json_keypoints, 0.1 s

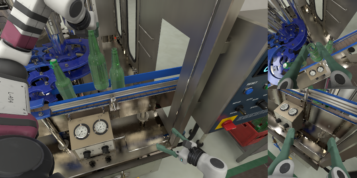R 475 60 980, 31 90 -29, 95 -32 0, 100. L 521 448 1378, 65 39 -65, 51 -86 0, 24. Head 29 43. Camera 125 42 1591, 64 35 -68, 48 -88 0
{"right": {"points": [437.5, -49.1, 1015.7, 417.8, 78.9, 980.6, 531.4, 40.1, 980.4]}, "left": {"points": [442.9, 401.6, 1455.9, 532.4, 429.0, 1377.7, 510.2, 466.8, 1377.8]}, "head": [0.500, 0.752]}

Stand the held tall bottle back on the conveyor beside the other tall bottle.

{"right": {"points": [436.1, -50.4, 1016.3, 416.6, 77.6, 981.4, 530.1, 38.7, 981.3]}, "left": {"points": [451.7, 410.6, 1454.2, 535.9, 448.4, 1376.9, 525.8, 465.7, 1377.0]}, "head": [0.501, 0.751]}
